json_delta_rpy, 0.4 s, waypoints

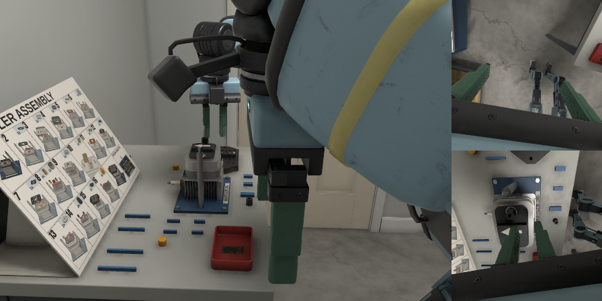R 485 -268 163, 1 0 -100, -99 -16 -1, 24. L 412 287 281, 0 0 -100, 0 -100 0, 110. Base. Camera 452 575 471, 1 -92 -39, -100 -1 0

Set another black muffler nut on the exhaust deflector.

{"right": {"position": {"x": -64.5, "y": 47.3, "z": -49.4}, "rotation": {"roll": -0.5, "pitch": 0.4, "yaw": 46.4}}, "left": {"position": {"x": -0.3, "y": 0.0, "z": 0.9}, "rotation": {"roll": 0.0, "pitch": -0.1, "yaw": 0.0}}, "base": {"forward": -0.1, "left": 0.1, "turn_left": 0.0}}
